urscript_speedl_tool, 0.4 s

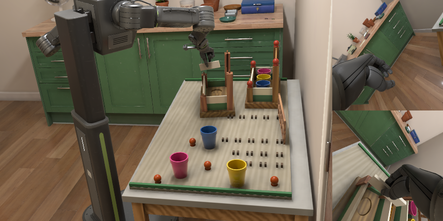R 144 729 2069, 17 98 -9, 29 4 96, 4, tips 13 30 105, 16 46 106, 2 46 105, -8 34 55, -18 33 50. L -405 662 2312, -2 100 2, -53 0 -85, 16, tips 12 -25 105, 20 -53 106, 5 -54 105, -8 -34 56, -18 -33 50. Base. Camera 910, -4 43 90, 99 10 0

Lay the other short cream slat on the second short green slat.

speedl(in_tool([-0.011, 0.040, 0.014, -0.03, -0.03, -0.14]), a=5) # right
rq_move(255) # right
set_thumb([0.000, 0.000, 0.000]) # right
set_index([0.000, 0.000, 0.000]) # right
set_middle([0.000, 0.000, 0.000]) # right
set_ring([0.000, 0.000, 0.000]) # right
set_little([0.000, 0.000, 0.000]) # right
speedl(in_tool([0.000, 0.000, 0.000, 0.00, 0.00, 0.00]), a=5) # left
rq_move(206) # left
set_thumb([0.000, 0.000, 0.000]) # left
set_index([0.000, 0.000, 0.000]) # left
set_middle([0.000, 0.000, 0.000]) # left
set_ring([0.000, 0.000, 0.000]) # left
set_little([0.000, 0.000, 0.000]) # left
set_base([0.000, 0.000, 0.000])
